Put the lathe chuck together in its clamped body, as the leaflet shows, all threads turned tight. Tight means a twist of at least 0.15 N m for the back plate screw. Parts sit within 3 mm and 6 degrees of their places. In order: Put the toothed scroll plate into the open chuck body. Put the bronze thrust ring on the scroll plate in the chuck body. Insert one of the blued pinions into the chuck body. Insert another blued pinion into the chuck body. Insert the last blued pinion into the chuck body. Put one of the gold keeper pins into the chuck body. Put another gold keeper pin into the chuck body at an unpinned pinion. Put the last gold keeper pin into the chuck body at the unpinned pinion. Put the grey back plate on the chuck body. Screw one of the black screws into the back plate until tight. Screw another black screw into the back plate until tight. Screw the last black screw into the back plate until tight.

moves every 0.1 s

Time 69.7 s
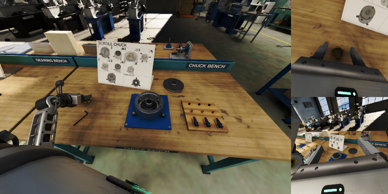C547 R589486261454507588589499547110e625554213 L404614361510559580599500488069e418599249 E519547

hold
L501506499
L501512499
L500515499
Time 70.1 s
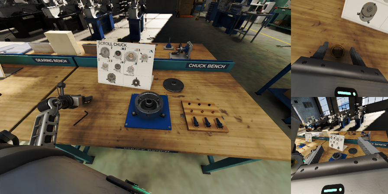C547 R589486261454507588589499547110e625554212 L404617360510559580599500487069e419599249 E519547

L500515500
L500513500
L500509500
L500505500
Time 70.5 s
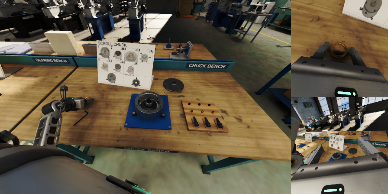C547 R589486261454507588589499546110e625554212 L404622360510559580599500488069e420599248 E519547

hold
hold
L500500500500500500460
L500500500500500500460
L500500500500500500460
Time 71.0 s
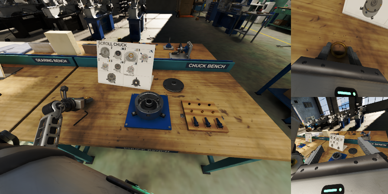C547 R589486261454507588589499547110e625554212 L404622360510559580599500488053e420599248 E519547

L500500500500500500490
L500500500500500500490
L500500500500500500490
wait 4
L502491499
L506481499500502500500
L518476497501505500500
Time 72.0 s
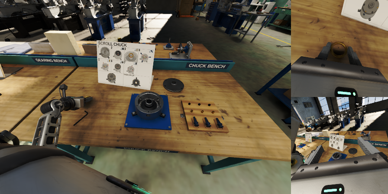C547 R589486261454507588589499547110e625554212 L406618360511559580599500486053e419599248 E519547

L531476495500509500500
L542479493500511499500e501501498
L548482492500513499500e503501498
L550485491500514500500e503501499
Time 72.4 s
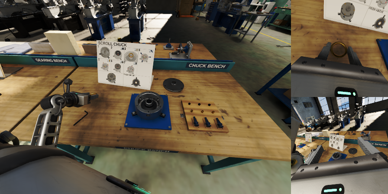C547 R589486261454507588589499547110e625553212 L423609357524559577596500471053e419599247 E519547

L550486491500514500500
L551488491500514500500
L552489491500514500500
L551490491500514499500
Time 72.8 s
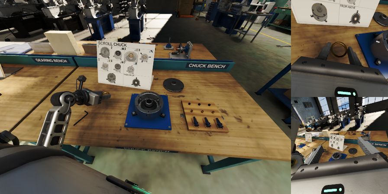C547 R589486261454507588589499546110e625554212 L445604353539559570587500452053e420599248 E519547

L551490490500514499500
L551491490500514500500e507503512
L551492490500514500500e509504515
L551492490500514500500e509503517
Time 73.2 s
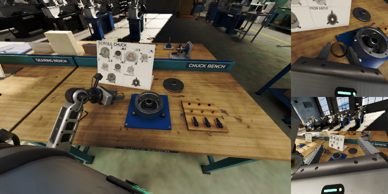C547 R589486261454507588589499546110e625554212 L468600348553559561575500434053e423601253 E519547

L551492490500514500500e510502519
L551493490500515500500e512502520
L550494489500514500500e515503520
L547496490500513499500e516502518
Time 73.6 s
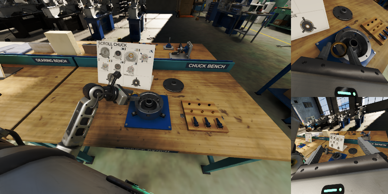C547 R589486261454507588589499546110e625554213 L491597344564560548559500420053e428602262 E519547

L542498491500512499500e515501517
L534500493500510500500e513501513
L525503494500507500500
L514507496500504500500
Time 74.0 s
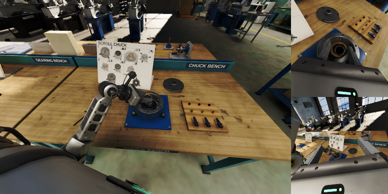C547 R589486261454507588589499546110e625554212 L506597340571560538547500412053e434602268 E519547

L506509498
hold
L500502500
hold
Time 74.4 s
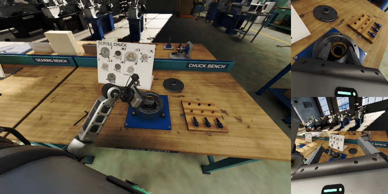C547 R589486261454507588589499546110e625554212 L508599340571560537546500411053e435602267 E519547

hold
hold
L500502500
L500504501
L500505501
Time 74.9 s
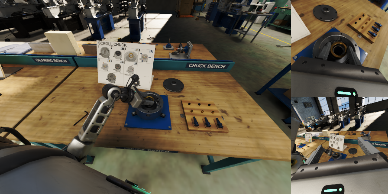C547 R589486261454507588589499547110e625554212 L508600340571560537546500411053e435602266 E519547

L500506500
L500506500
L500505500
L500505500
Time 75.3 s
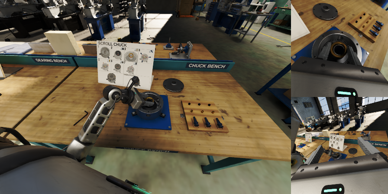C547 R589486261454507588589499547110e625554213 L508603340572559537545500411053e434603265 E519547

L500506500
L500506500
L500504500
hold
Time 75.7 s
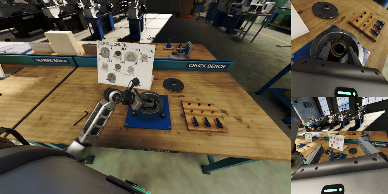C547 R589486261454507588589499546110e625554213 L508605340572559537546500411053e434603264 E519547

hold
hold
L500500500500500500515
hold
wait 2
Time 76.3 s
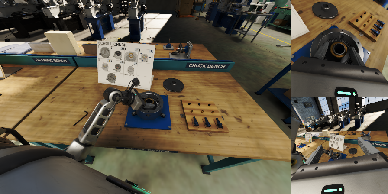C547 R589486261454507588589499547110e625554213 L508605340572559537546500411068e434603264 E519547

L500498500
L500491500
L501484501
L506484504499498502500
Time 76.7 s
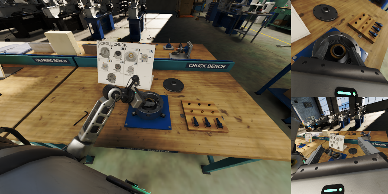C547 R589486261454507588589499547110e625554213 L508600340571560537546500411068e434602266 E519547

L515488507497495505466
L528492508494489509500e539499524
L538494507492484512500e547494531
L544495500490482513500e536483545
